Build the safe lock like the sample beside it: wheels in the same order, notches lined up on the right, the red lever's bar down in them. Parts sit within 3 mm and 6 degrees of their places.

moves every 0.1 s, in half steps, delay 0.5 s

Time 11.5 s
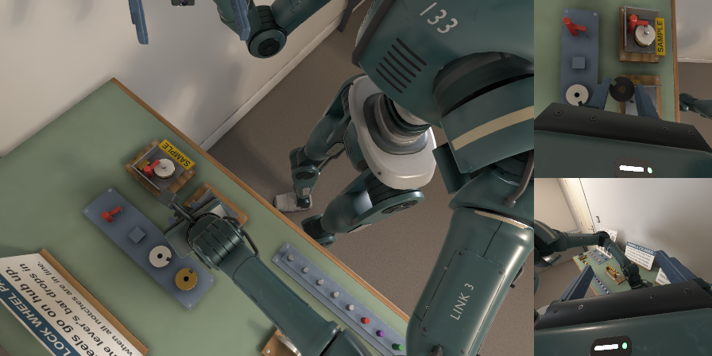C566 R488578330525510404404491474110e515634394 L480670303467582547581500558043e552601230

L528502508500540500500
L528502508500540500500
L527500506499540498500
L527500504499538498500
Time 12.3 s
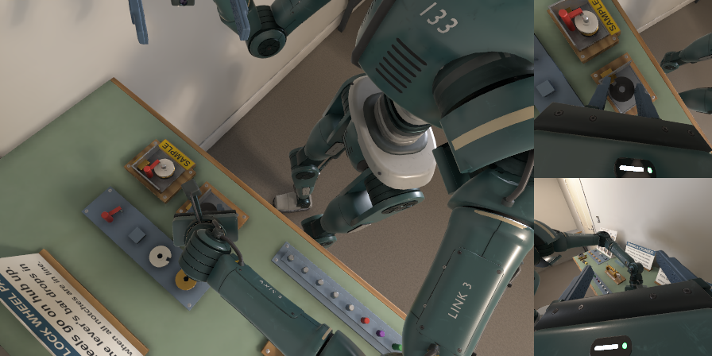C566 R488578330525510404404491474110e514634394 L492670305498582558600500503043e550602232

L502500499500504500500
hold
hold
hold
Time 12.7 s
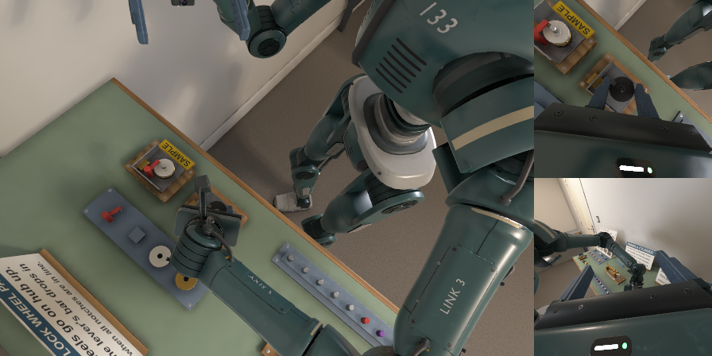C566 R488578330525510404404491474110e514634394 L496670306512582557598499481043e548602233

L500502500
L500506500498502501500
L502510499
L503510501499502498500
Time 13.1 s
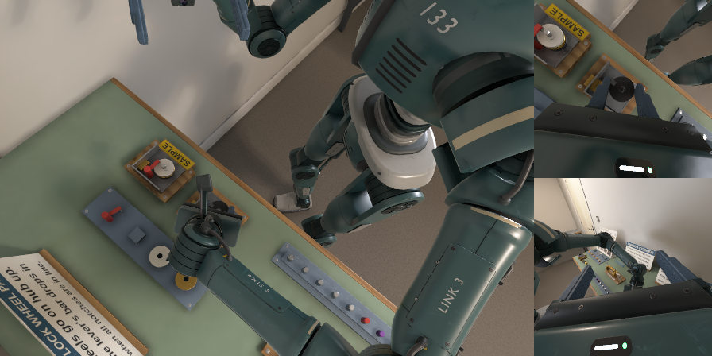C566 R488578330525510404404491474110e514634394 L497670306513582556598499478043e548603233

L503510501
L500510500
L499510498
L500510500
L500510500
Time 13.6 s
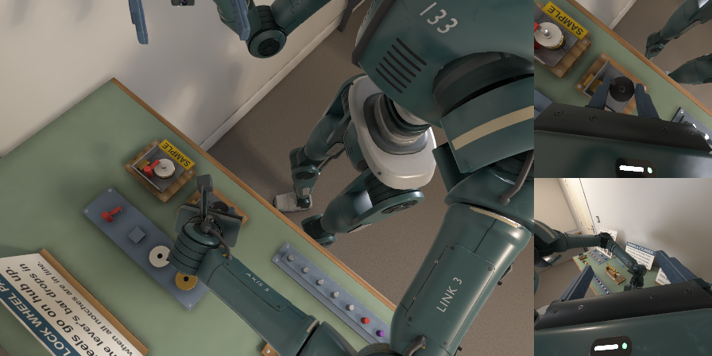C566 R488578330525510404404491474110e514634394 L497672306514582555597499477043e547603234

L500510500
L500510500
L502510499
L502510499
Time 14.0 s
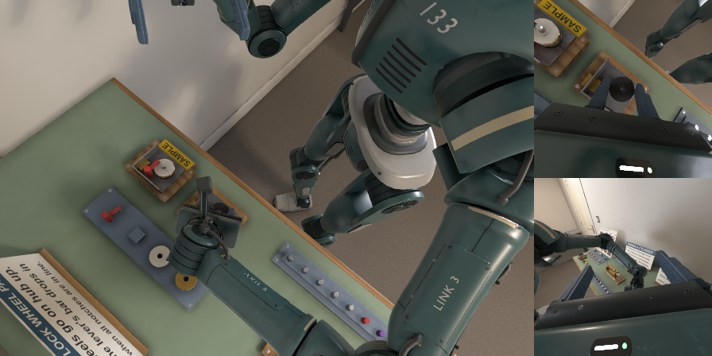C566 R488578330525510404404491474110e514634394 L497674306514582556597499477043e547604234

L500510500
L500512500
L500510500
L500510500
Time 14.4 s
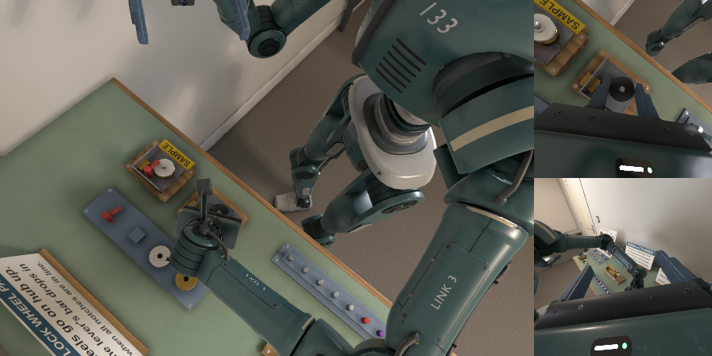C566 R488578330525510404404491474110e514634394 L497676306514582556597499477043e547605235

L500510500
L500508500
L500506500
hold
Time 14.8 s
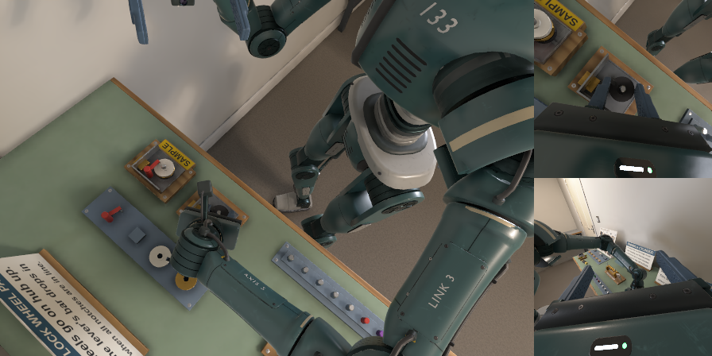C566 R488578330525510404404491474110e515634394 L497678306514582556597499477043e547606236

hold
L500500500
hold
hold
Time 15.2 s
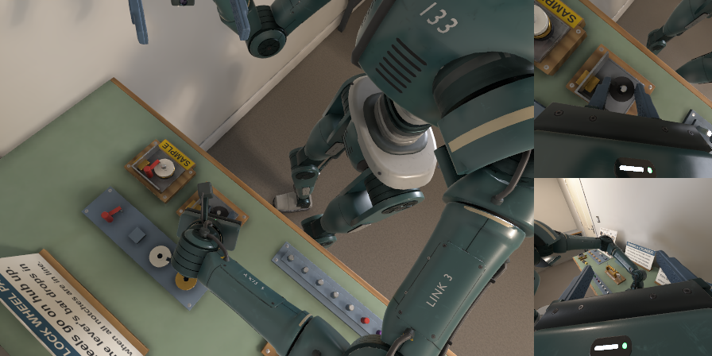C566 R488578330525510404404491474110e515634394 L497680306514582556597499477043e546607236

hold
L500500500500500500510
L500500500500500500507
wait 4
L500496500
L499486498
L495472491502496499507
L489456478506488498500
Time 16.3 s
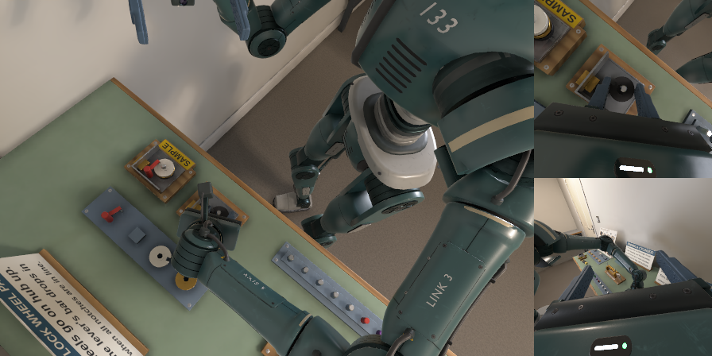C566 R488578330525510404404491474110e514634394 L497680306514582556597499477050e546607236

L482452464512480498500
L476462447516472499500
L471480438518468498500
L468492435519466500500
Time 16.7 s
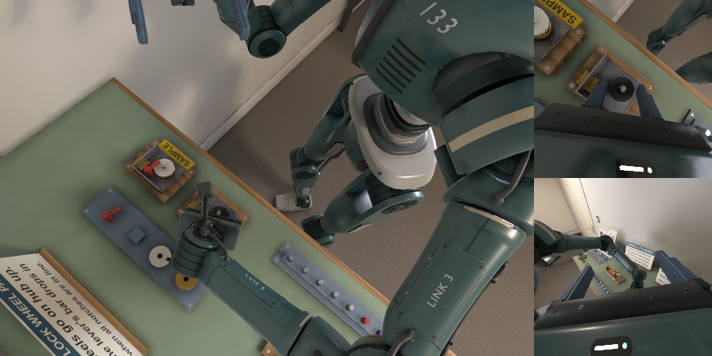C566 R488578330525510404404491474110e514634394 L497678306514582556597499477051e547606235

L468498435520464502500
L470500432518464503500
L470506434518466505500
L469516437518466505500
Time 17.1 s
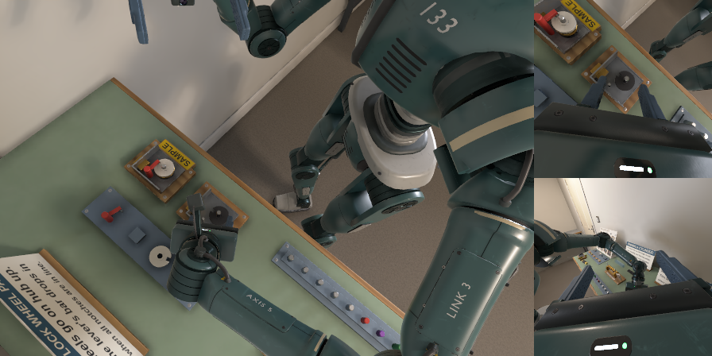C566 R488578330525510404404491474110e515634394 L493669297505576564600499493057e555603230

L474524445516470505500
L481522462510480505500
L491518478505488503500
L494510489503494501500
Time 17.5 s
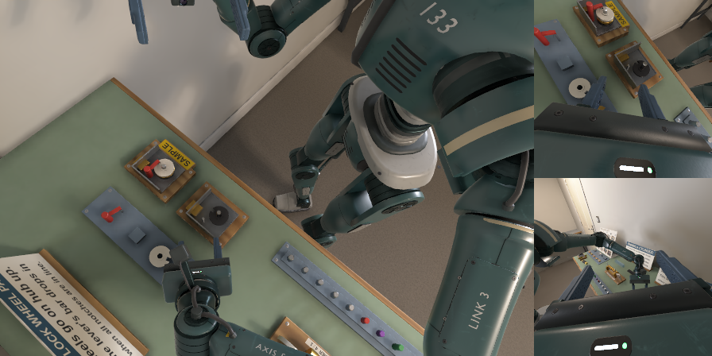C566 R488578330525510404404491474110e514634394 L486668283486567573598500519057e562604227

hold
hold
hold
hold
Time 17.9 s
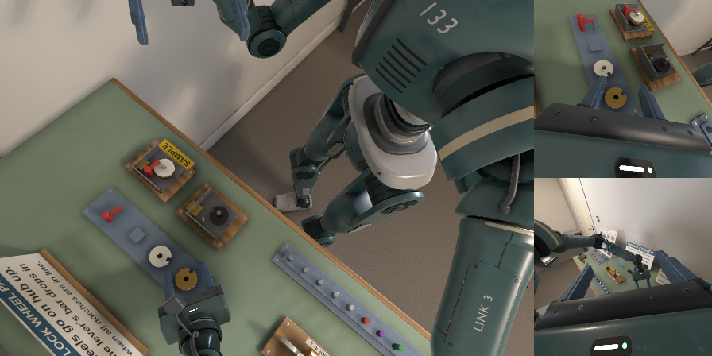C566 R488578330525510404404491474110e514634394 L481673273470558576593500536057e565607228

hold
L501502502500498500500
L501508502
L503516501
L503524501
L501530502
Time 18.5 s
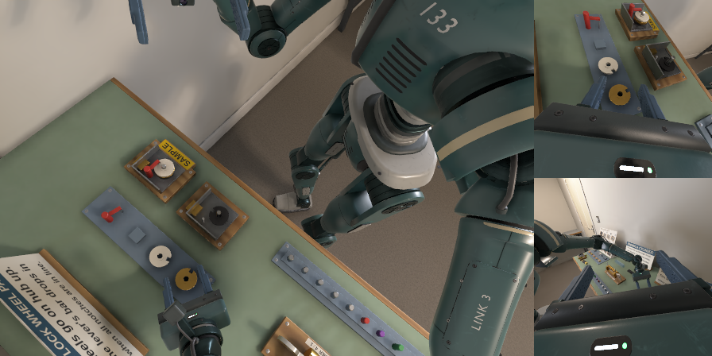C566 R488578330525510404404491474110e514634394 L481674272469558576593500538057e565608228

L500524500
L500516500
L500508500
L500504500
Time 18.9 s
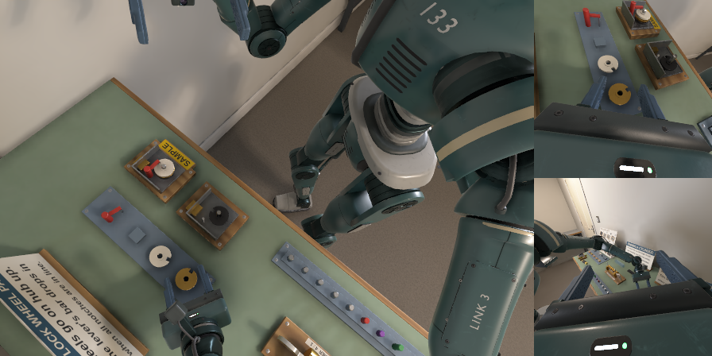C566 R488578330525510404404491474110e514634394 L481677272468558575592500539057e565609229

hold
L500500500500500500480
hold
hold
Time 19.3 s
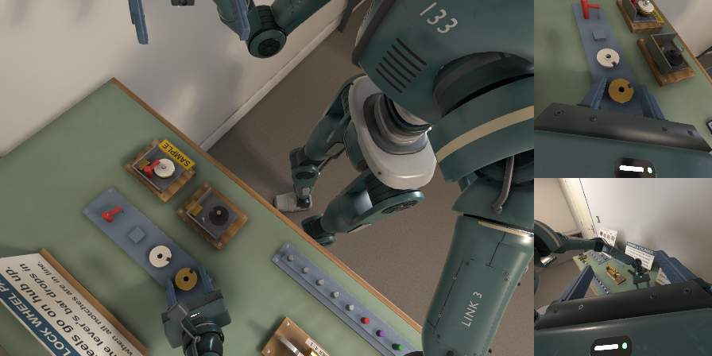C566 R488578330525510404404491474110e514634394 L481680273468557575592500539057e564611230

hold
hold
hold
L501490504500496500490
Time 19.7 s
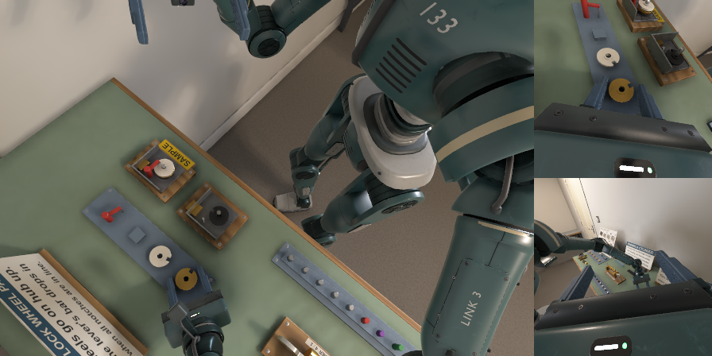C566 R488578330525510404404491474110e514634394 L481680272468557575592500539044e564611230

L504476507500490500500
L507460517500480500500
L510450524500470500500
L512458530500464500500
L512474532501460502500e532462481
L512490532501460502500
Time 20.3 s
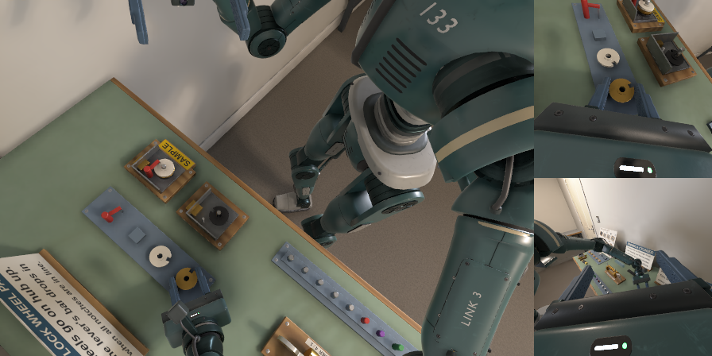C566 R488578330525510404404491474110e514634394 L481679273467558575591500541043e566610229

L512496530500464500500
L507498529502472499500
L504496520503482501500
L504498511503488501500
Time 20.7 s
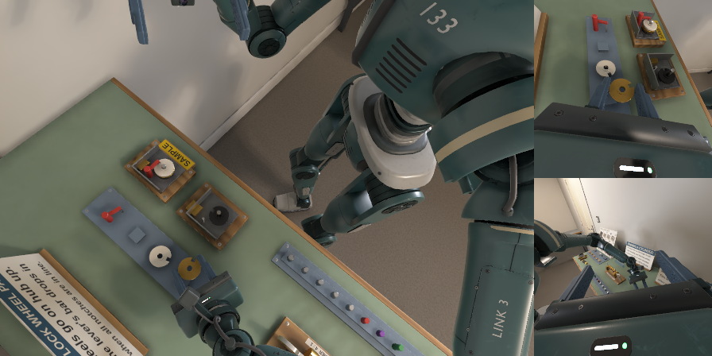C566 R488578330525510404404491474110e515634394 L484671278451558565580500560043e574601224

L505500509502488499500
L506502506499488498500e459462505
L504502505497488499500
L504502507500486500500
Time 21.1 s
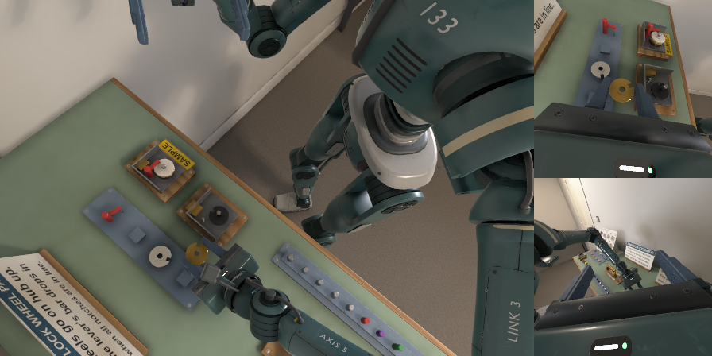C566 R488578330525510404404491474110e515634394 L486670285437558552564500577043e570593222

L508500518500476500500e477500507
L513500527500466500500e472512511
L516504530499460498500e470530516
L514502531500460500500e478546516
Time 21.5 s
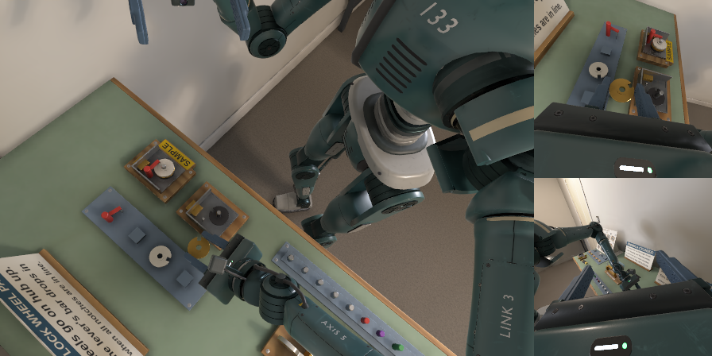C566 R488578330525510404404491474110e515634394 L487670286433557547557500582043e563586223

L516500530500460500500e478558522
L516500530500458500500e468560529
L514500531500458500500
L514498529501460502500
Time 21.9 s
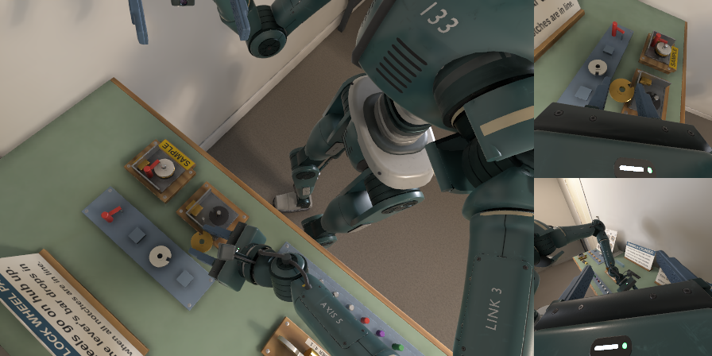C566 R488578330525510404404491474110e515634394 L488670290425558532539500592043e557589225

L514498529501462502500
L513500527500464500500
L511500520498472501500
L506500511498482501500
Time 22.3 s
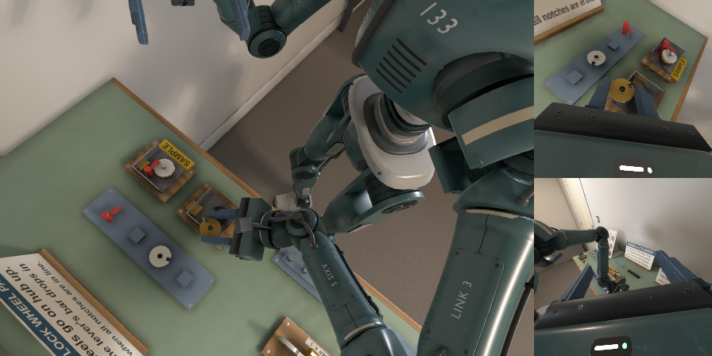C566 R488578330525510404404491474110e515634394 L492670297419558509511500599043e551601231

L504500505
L501500502500496500500
hold
hold
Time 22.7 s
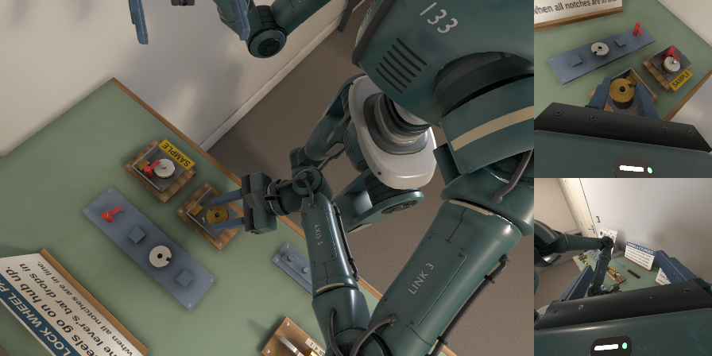C566 R488578330525510404404491474110e515634394 L495670303420558487484500599043e542611241

hold
L500500500
L498504501501498502500
L496508501
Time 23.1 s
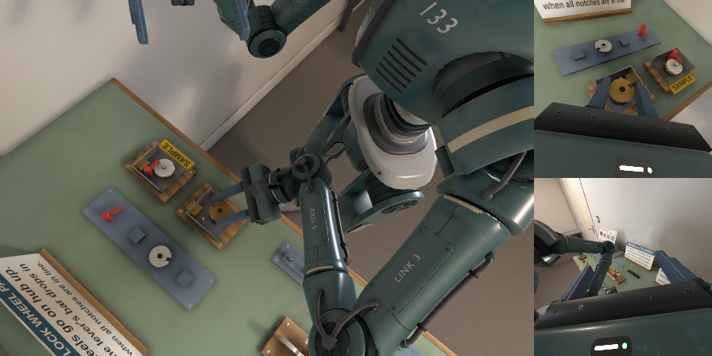C566 R488578330525510404404491474110e515634394 L495670304421558481478500597043e541613243

L496508501
L498508501
L500508500
L500510500
L500512500
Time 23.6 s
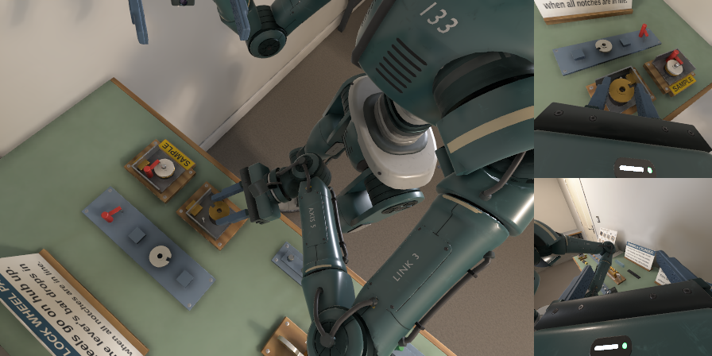C566 R488578330525510404404491474110e515634394 L495671304420557481477500597043e541614244

L500512500
L500510500
L501510502
L501512502
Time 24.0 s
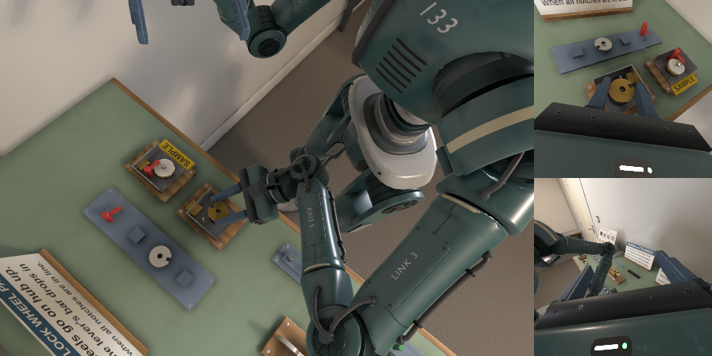C566 R488578330525510404404491474110e515634394 L495673304420557481477500597043e541615245

L500510500
L500510500
L500510500
hold
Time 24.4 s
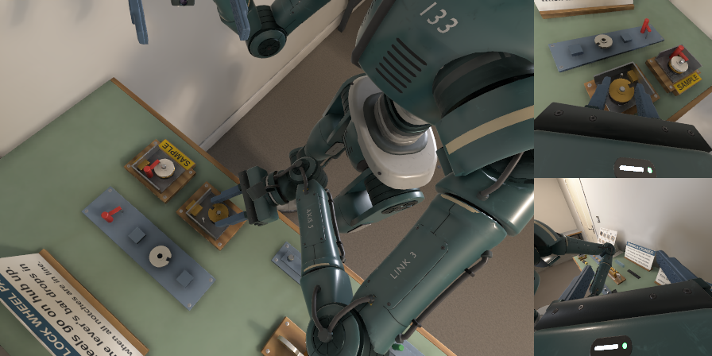C566 R488578330525510404404491474110e515634394 L495675304420557481477500597043e541616245

L500502500
L500502500
hold
hold
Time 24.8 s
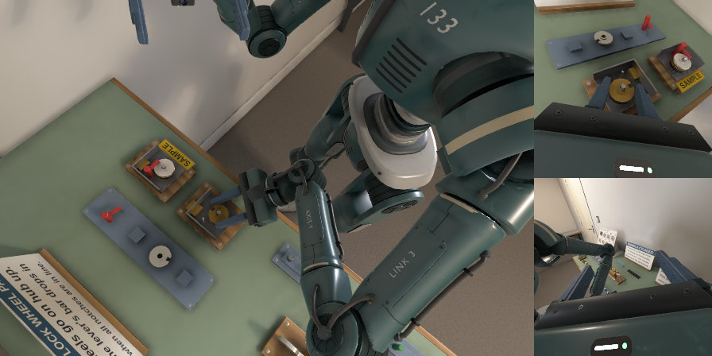C566 R488578330525510404404491474110e515634394 L495677304420557481477500597043e542617246

L500502500500500500510
L500502500500500500507
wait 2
L500494500
L500484500
L497472499500502500507
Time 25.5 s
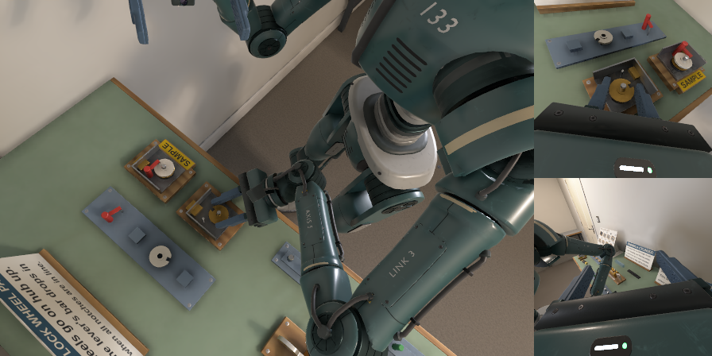C566 R488578330525510404404491474110e515634394 L495678305420557481477500597051e542617246

L492464496500506500500
L484470490500516500500e503458470
L478484484499528498500
L472494480501536496500
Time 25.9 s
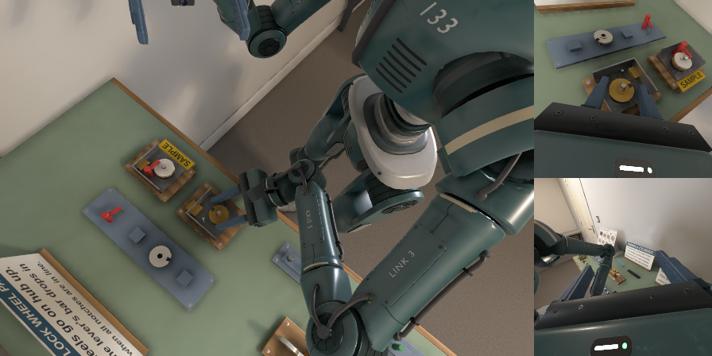C566 R488578330525510404404491474110e515634394 L495676305420557481477500597050e541617245

L469498476501538496500
L467500477499540498500
L467502477499540498500
L467500477499542496500
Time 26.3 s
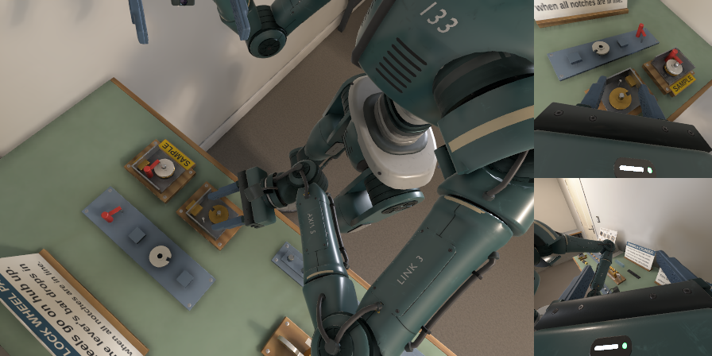C566 R488578330525510404404491474110e515634394 L492671303419557490488500599057e543609239

L470500478499542496500
L470500478501540496500
L470502478501540496500
L468500479499540496500
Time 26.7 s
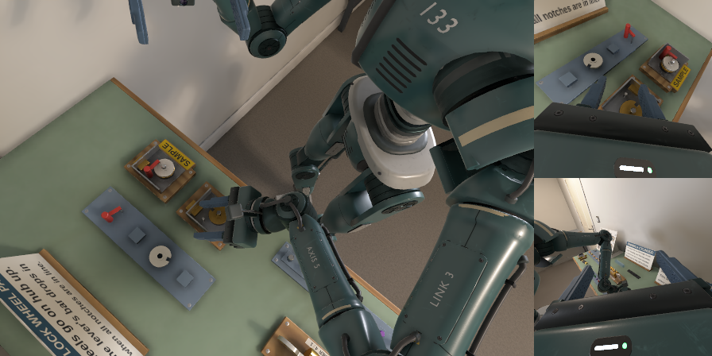C566 R488578330525510404404491474110e515634394 L485670298420559513516500599057e550598231

L470500478497542499500
L470500478499542498500
L472502478499540496500
L472504480497540497500
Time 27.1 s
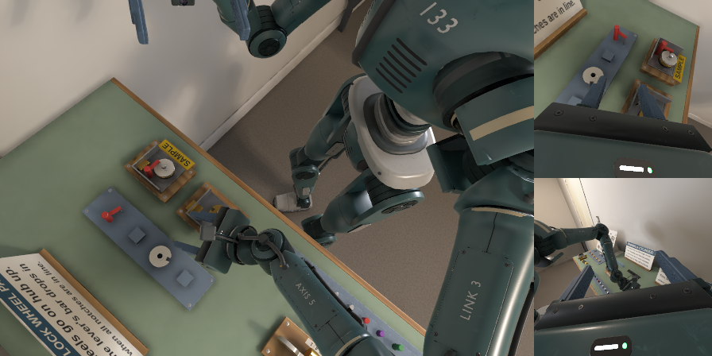C566 R488578330525510404404491474110e515634394 L478671293429561536545500589057e554590227

L472510480497538497500
L477512482499532498500
L486512490499522498500
L492510496500512500500
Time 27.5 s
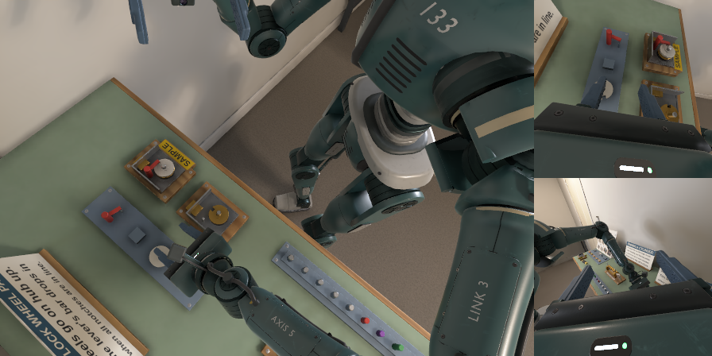C566 R488578330525510404404491474110e515634394 L471671287446563556572500570057e552589227

L496506499
L499502498500502500500
hold
hold
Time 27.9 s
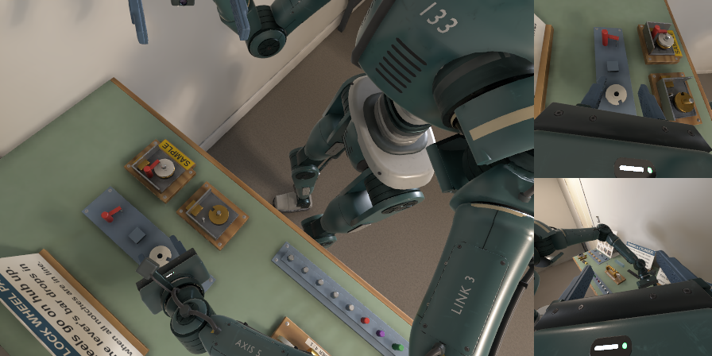C566 R488578330525510404404491474110e515634394 L467673284458564565584500554057e548593230

hold
L500500500500504500500
L500500500500508500500
L500502500499516498500
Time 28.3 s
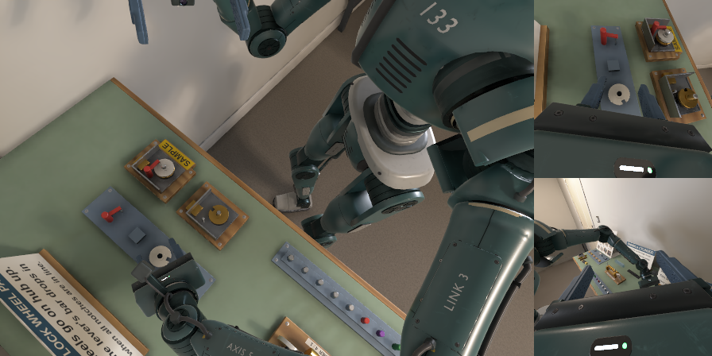C566 R488578330525510404404491474110e515634394 L466673284460564566585500552057e547594231

L502502499497522499500
L502508499498524501500
L503516501500522500500
L502528499500514500500
L500530500500506500500
